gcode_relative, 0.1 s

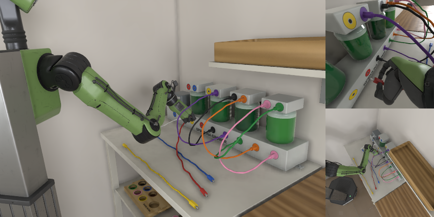R 548 -476 93, 61 -9 -79, -51 -80 -31, 2, tips 17 33 107, 21 57 109, 7 44 63, -10 43 56. Base. Camera -635 -637 508, 93 23 -28, 22 -97 -6

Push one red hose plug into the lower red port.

G91 G1 X-1.0 Y-4.6 Z-12.7 A1.6 B0.6 C-3.3 S0.0
